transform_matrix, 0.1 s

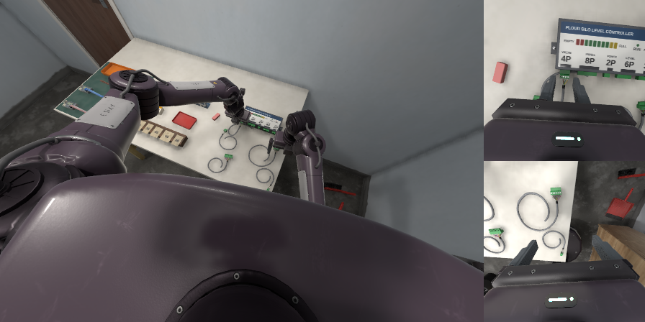R 435 -86 150, 0 0 -100, 0 -100 0, 110. L 623 141 58, 34 -6 -94, -18 -98 -1, 34. Camera 113 14 751, 38 9 -92, 23 -97 0
right matrix: 1.000 0.000 -0.002 0.435 0.000 -1.000 -0.001 -0.086 -0.002 0.001 -1.000 0.150; gripper: 0.110
left matrix: 0.925 -0.177 0.337 0.623 -0.168 -0.984 -0.055 0.141 0.341 -0.006 -0.940 0.058; gripper: 0.034

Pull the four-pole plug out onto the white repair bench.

right matrix: 1.000 0.000 -0.001 0.435 0.000 -1.000 -0.001 -0.087 -0.001 0.001 -1.000 0.150
left matrix: 0.925 -0.177 0.336 0.623 -0.168 -0.984 -0.055 0.141 0.340 -0.006 -0.940 0.048
